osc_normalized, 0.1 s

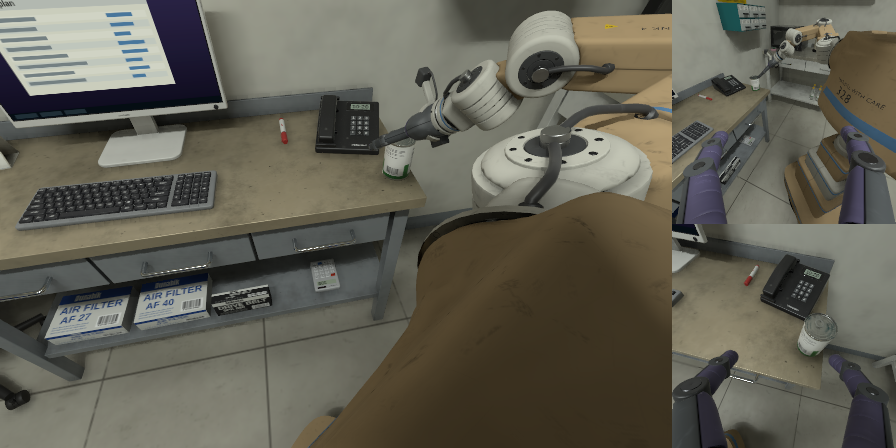R 266 -612 950, 60 -41 -69, -54 -84 2, 106, tips 0 -62 146, 0 61 147. L 393 95 1158, -35 -85 -40, -93 36 7, 126, tips 0 75 146, 0 -74 147. Camera 69 -68 1303, 37 -57 -74, -84 -55 0

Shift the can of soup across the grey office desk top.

[-0.013, -0.088, -0.053, -0.013, -0.024, -0.091, -0.68, 0.000, 0.000, 0.000, 0.000, 0.000, 0.000, 0.000, 0.000, 0.000, 0.000, 0.000, 0.000, -1.00, 0.000, 0.000, 0.000, 0.000, 0.000, 0.000]
